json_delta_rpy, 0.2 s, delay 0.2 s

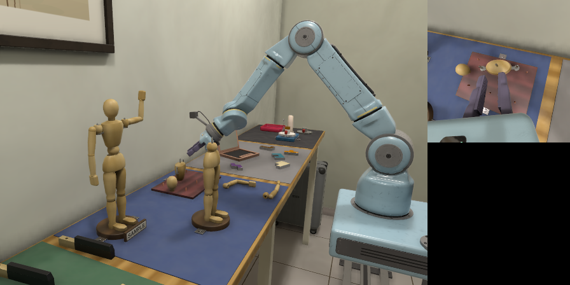R 667 78 933, 69 34 -64, 44 -90 0, 21. Base. Camera 159 1008 1223, 40 -88 -24, -91 -42 2

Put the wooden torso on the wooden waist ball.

{"arm": {"position": {"x": 3.5, "y": 1.3, "z": -3.6}}}
